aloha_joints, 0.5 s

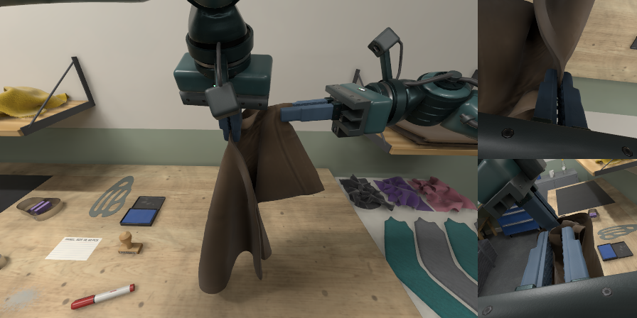R joints 100 63 -83 111 -15 41 -62, 421 -77 1112, 5 99 -11, 100 -5 0, 12. L joints 134 20 -96 101 109 -85 70, 418 11 1078, 41 -6 -91, 17 98 2, 4. Torso joints 505. Base. Head 0 32. Camera 119 0 1210, 85 0 -52, 0 -100 0
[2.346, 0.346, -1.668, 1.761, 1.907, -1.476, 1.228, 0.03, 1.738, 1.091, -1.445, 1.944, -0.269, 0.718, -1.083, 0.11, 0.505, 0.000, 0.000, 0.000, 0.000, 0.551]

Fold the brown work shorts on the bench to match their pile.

[2.346, 0.345, -1.668, 1.761, 1.907, -1.476, 1.227, 0.36, 1.736, 1.092, -1.444, 1.945, -0.268, 0.717, -1.085, 0.06, 0.505, 0.000, 0.000, 0.000, 0.000, 0.552]
